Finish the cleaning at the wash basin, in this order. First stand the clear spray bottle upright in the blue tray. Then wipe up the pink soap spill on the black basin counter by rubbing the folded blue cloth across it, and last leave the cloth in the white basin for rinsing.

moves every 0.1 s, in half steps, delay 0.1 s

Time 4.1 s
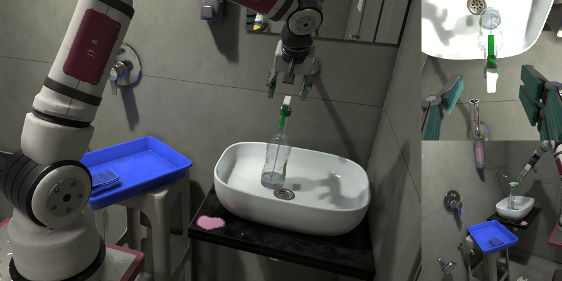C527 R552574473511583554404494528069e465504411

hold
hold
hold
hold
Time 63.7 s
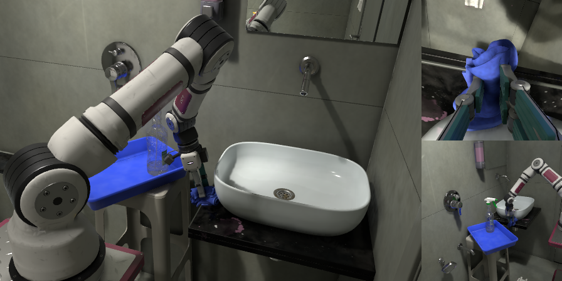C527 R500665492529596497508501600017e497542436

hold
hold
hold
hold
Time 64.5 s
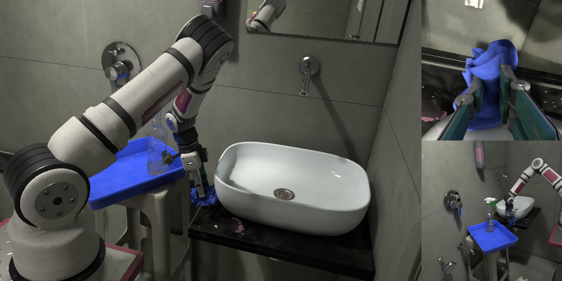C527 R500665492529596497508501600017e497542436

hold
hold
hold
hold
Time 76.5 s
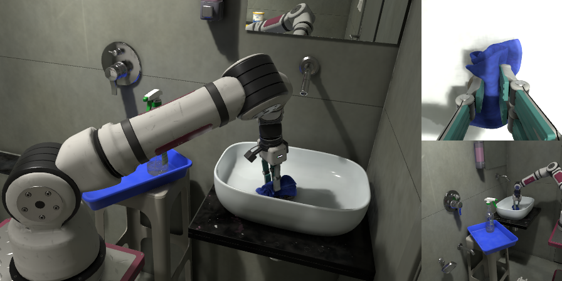C527 R555652486520598508461500592017e520553405

R497496499498504501540
R499496498498502501540
R499496498500502500540
R499496498502500499531
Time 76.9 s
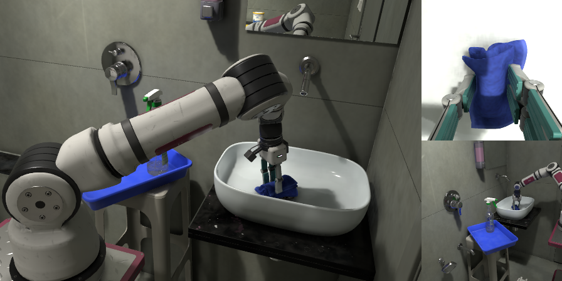C527 R555652486519598507462501593051e520553406

R497496499500500500500
hold
R497494499
R496480498
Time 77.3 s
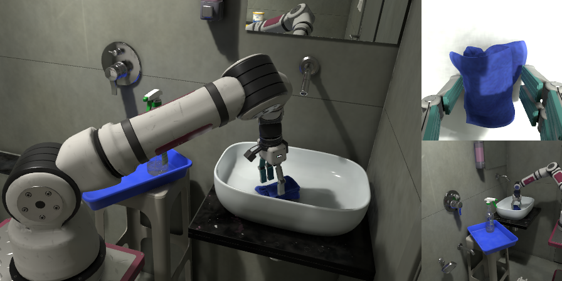C527 R555652486519598507462500593070e520553406

R492462495
R489440493
R484424493
R482412492
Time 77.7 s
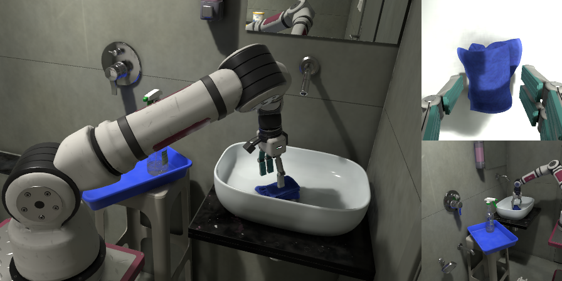C527 R554645485519598507462500593070e518549404

R480408491
R482410490
R483414491
R485430495
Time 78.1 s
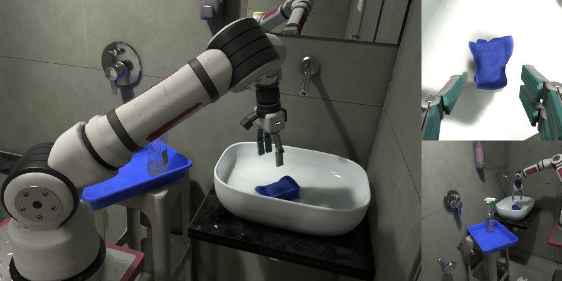C527 R550624483519598508463500593070e513538399

R490450494
R493470497
hold
hold
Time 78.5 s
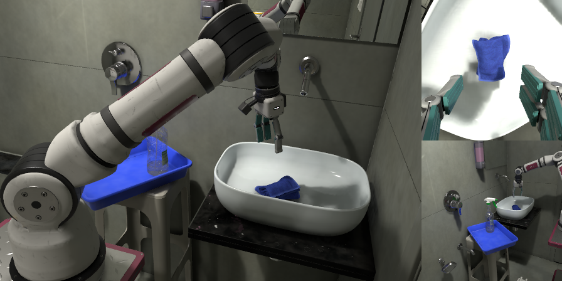C527 R548615483519598507463500593070e510532397

hold
hold
hold
R496496498
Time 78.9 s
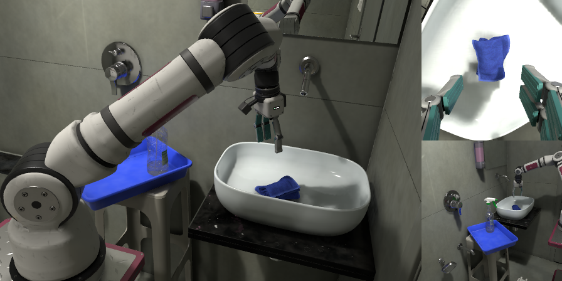C527 R548615483519598507463500593070e510533397

hold
R497496499
hold
hold
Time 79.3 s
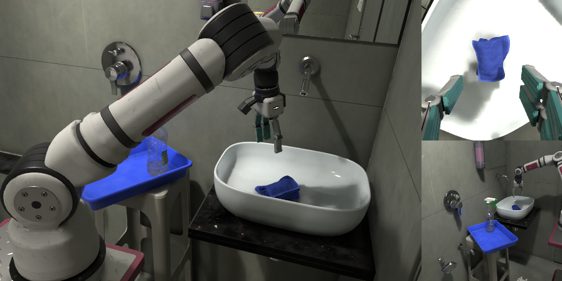C527 R547615483519598507463500593070e510532397

hold
hold
hold
hold
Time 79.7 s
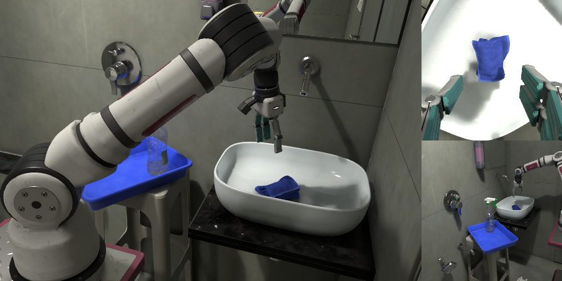C527 R547615483519598507463500593070e510532397

hold
hold
hold
hold
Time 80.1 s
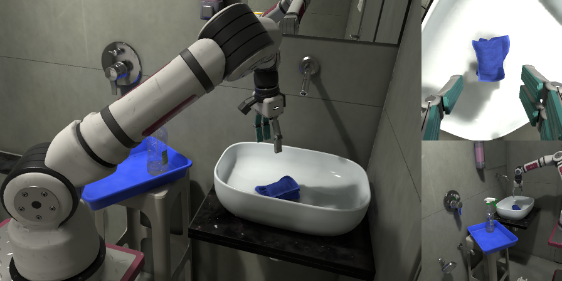C527 R547615483519598507463500593070e510532397

hold
hold
hold
hold
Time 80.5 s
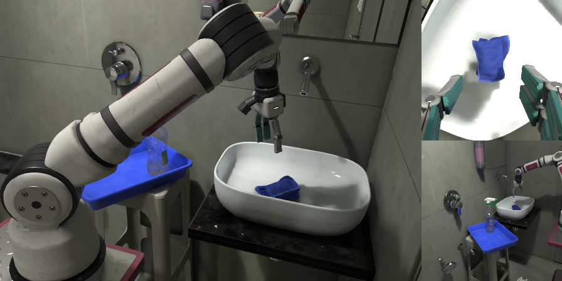C527 R547615483519598507463500593070e510532397

hold
hold
hold
hold
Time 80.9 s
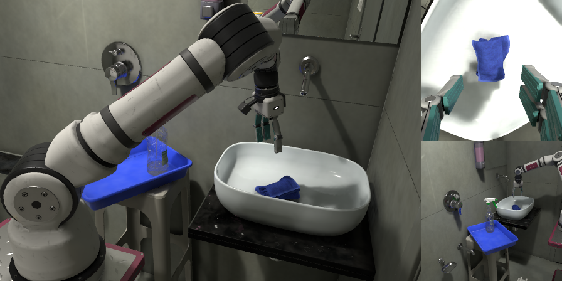C527 R547615483519598507463500593070e510532397

done
